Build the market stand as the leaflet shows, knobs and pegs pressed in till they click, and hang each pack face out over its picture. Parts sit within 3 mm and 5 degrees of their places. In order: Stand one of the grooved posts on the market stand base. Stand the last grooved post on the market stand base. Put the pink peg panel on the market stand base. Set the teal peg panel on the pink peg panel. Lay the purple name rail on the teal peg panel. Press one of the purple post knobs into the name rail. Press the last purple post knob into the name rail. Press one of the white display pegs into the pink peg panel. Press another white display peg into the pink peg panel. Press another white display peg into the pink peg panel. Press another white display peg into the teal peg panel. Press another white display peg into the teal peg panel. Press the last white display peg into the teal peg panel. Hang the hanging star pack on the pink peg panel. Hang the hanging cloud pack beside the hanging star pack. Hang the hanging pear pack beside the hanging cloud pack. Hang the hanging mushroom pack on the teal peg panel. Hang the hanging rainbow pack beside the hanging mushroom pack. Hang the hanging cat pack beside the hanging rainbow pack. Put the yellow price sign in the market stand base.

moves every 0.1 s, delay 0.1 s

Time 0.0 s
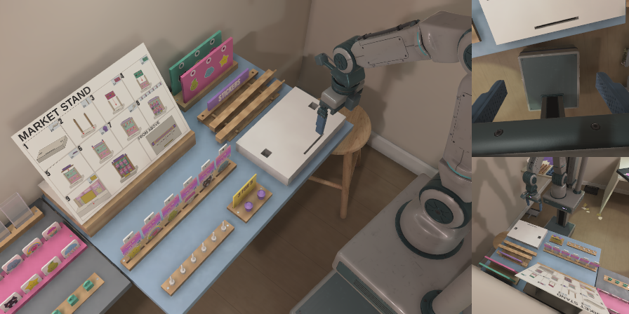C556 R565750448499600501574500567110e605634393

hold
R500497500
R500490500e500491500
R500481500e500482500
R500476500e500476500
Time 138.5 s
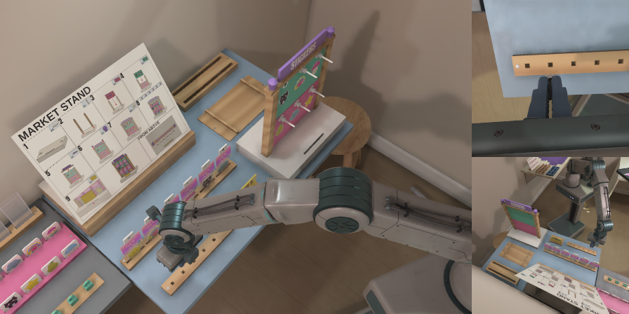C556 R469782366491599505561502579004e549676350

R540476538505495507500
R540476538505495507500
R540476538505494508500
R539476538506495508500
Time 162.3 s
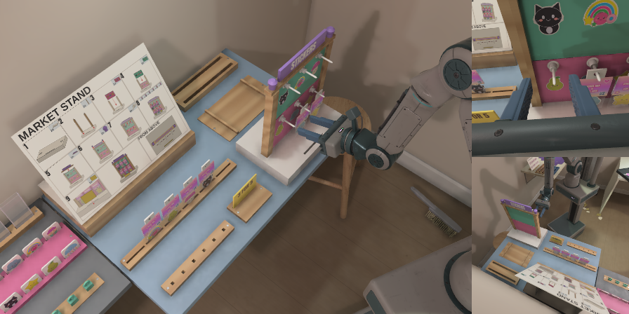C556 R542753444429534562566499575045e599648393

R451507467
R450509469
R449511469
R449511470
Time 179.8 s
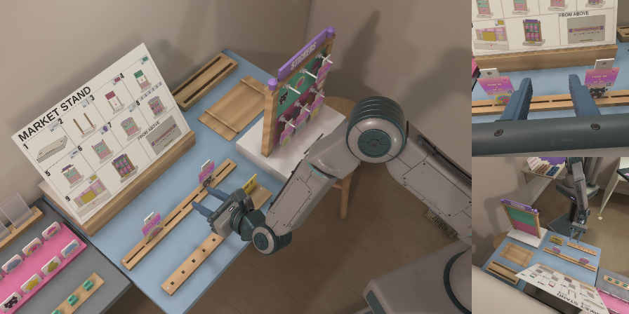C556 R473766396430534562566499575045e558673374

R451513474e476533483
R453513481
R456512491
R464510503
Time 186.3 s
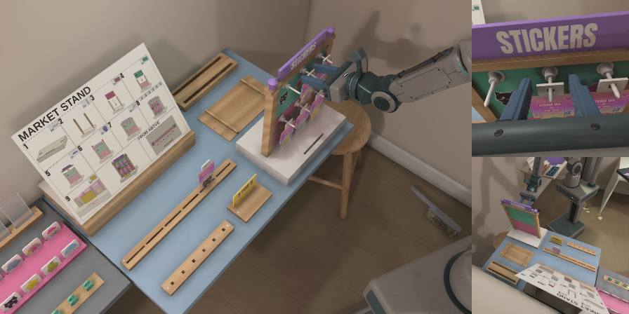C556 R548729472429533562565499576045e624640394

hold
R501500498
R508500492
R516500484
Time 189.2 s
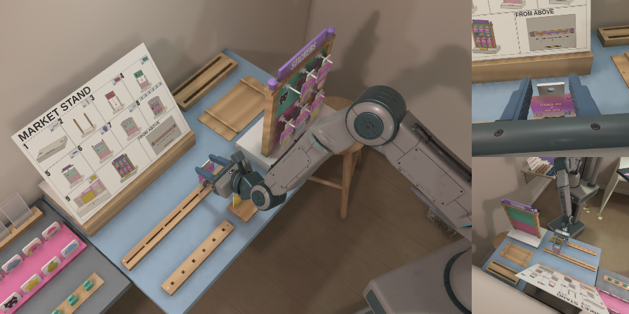C556 R478774430429534562566499575045e567680394

R500500501500500500485
hold
hold
hold
R501494500
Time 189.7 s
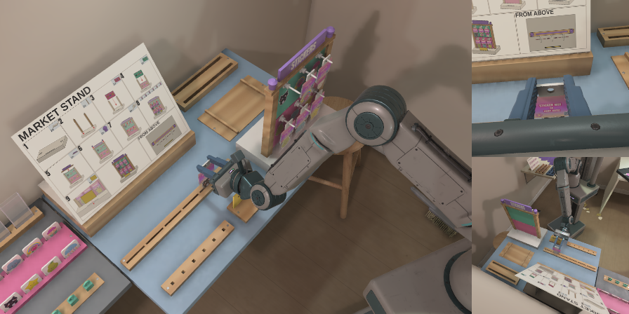C556 R478774430429534562566499575031e567680394

R501482499
R508472494e512475496
R522469484e517467494
R535469482500499500500e524462495
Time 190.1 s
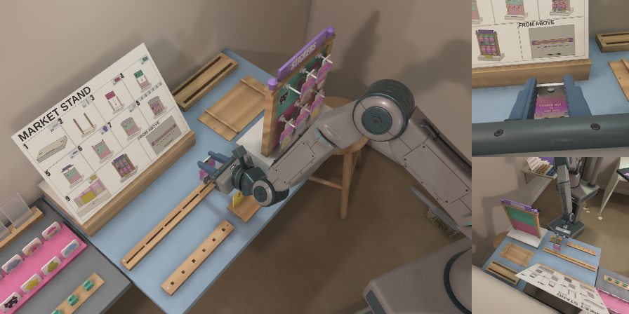C556 R482766428429534562566499575032e572671393

R543467489500497500500
R547466500500496500500
R548465507500495500500
R548465511500495500500
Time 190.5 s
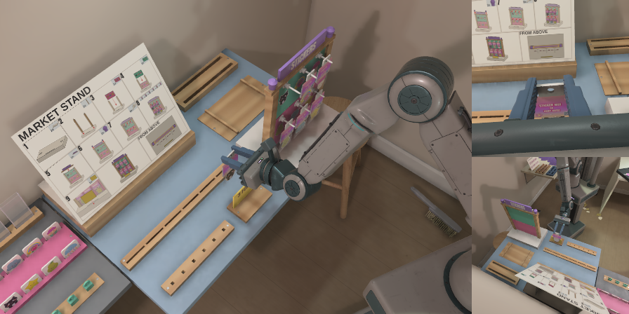C556 R500752426426534558562499579032e586655391

R548466513500496500500
R548468516500497500500
R547469519
R547472524500500500500
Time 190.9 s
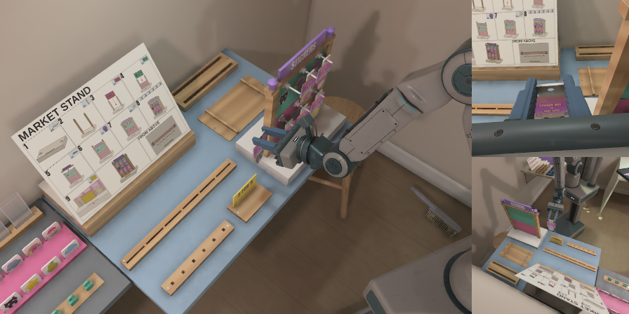C556 R519738432424534555558499581032e605641388

R547475529500502500500
R545479534500505500500
R543482537500507500500
R532488536500506501500
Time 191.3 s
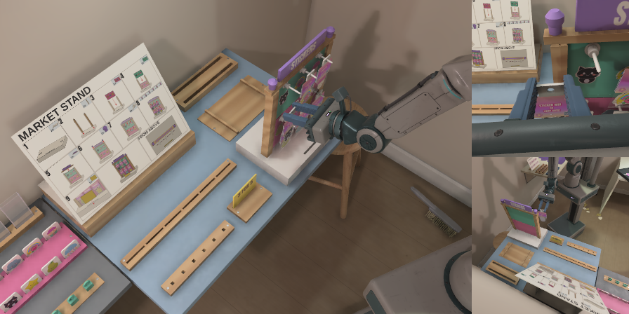C556 R537729445427534559562499578032e619634383

R517496531500504501500
R504502521500503500500
R499502510
hold
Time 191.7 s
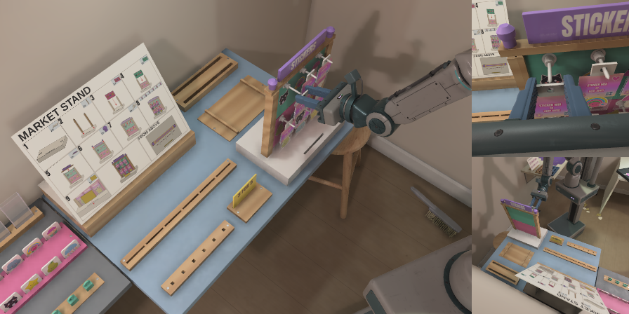C556 R541729454429534562566500575032e621635386

hold
hold
R498500501
R496500503501499501500
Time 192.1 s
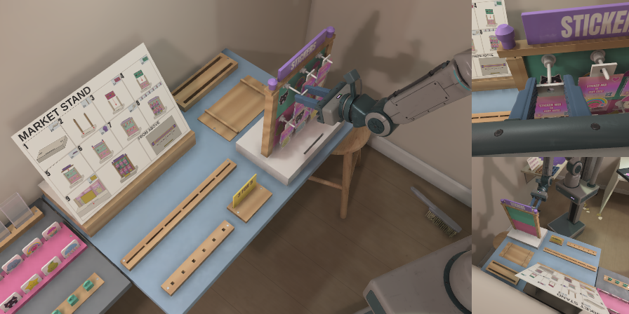C556 R541728454429534562566500575032e621635386

R494500505
R493500507
R492500507
R492500507
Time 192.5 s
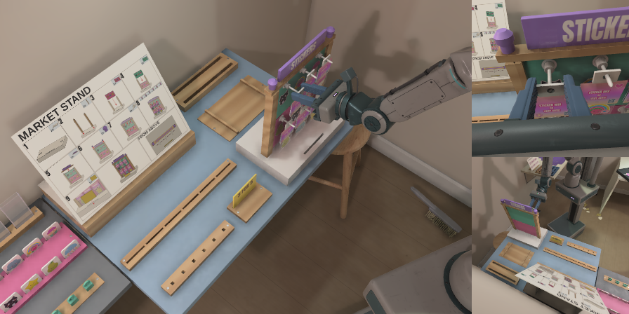C556 R538729456429532562565500576032e620637388

R492501506
R494501505
R496501503
hold
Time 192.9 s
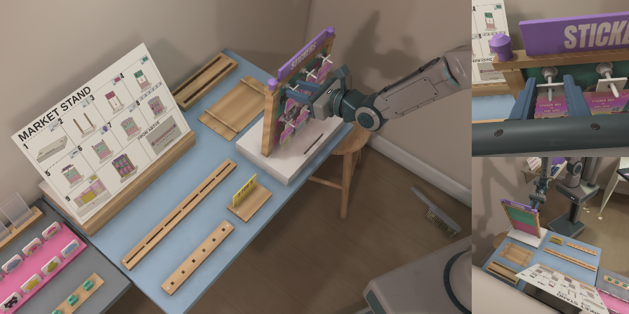C556 R536729458429533562565500576032e618638389

hold
hold
hold
R500499500500500500513
hold
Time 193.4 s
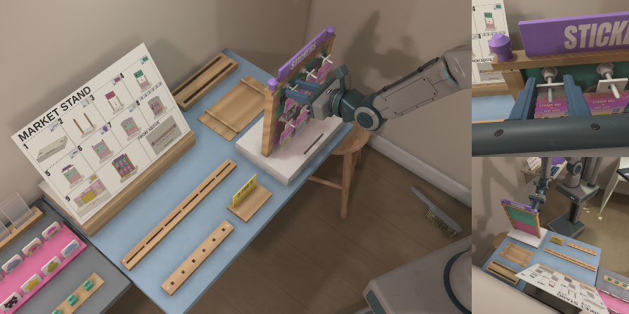C556 R536729458429533562565500576032e618638389

hold
hold
R505500497
R512500490
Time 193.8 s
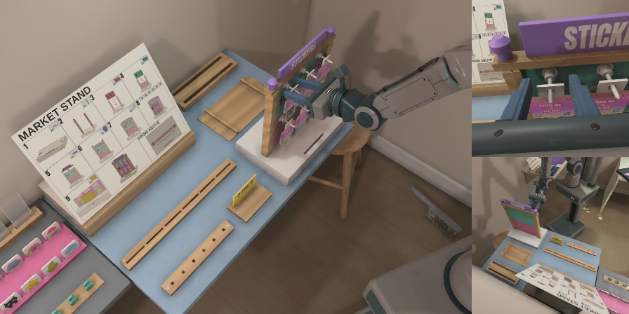C556 R536729458429533562565500576045e618638389

R517507484499500499500
R516520481498500498500
R507532479497500497500
R492540475497500496500e484515517
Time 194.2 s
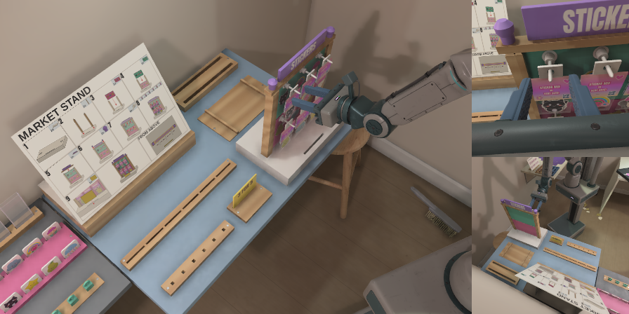C556 R542734452429535561565500576045e619638389

R481542471496500496500e475519518
R477542470496500496500
R476540469496500495500
R476539469496500495500
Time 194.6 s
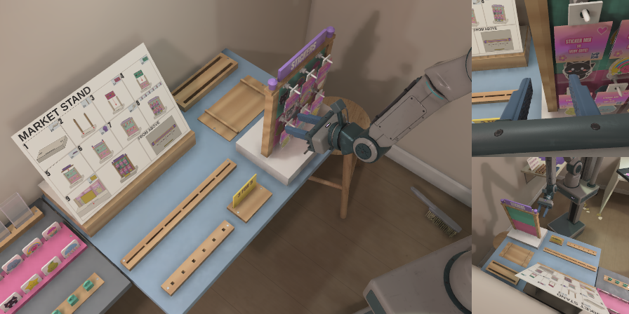C556 R535751441431542559565500576045e607646395

R475538469496500495500
R476539469496500496500
R476539468496500496500
R476539468496500496500
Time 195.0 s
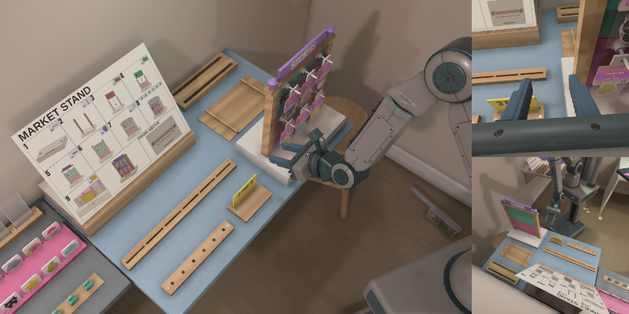C556 R525766428434549557565500576045e592656397

R475537471497500495500
R475537475497500496500
R477532485497500497500
R481524496
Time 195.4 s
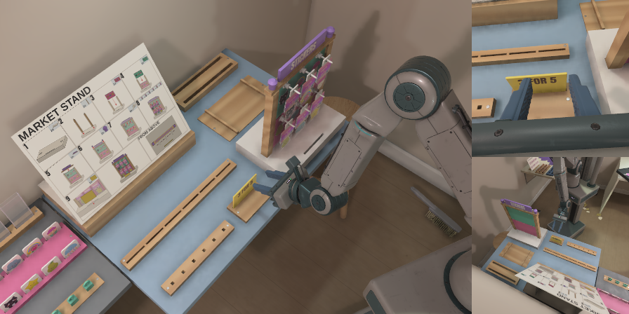C556 R515782417438556555566499576045e578667397

R487514503
hold
R499501501
hold
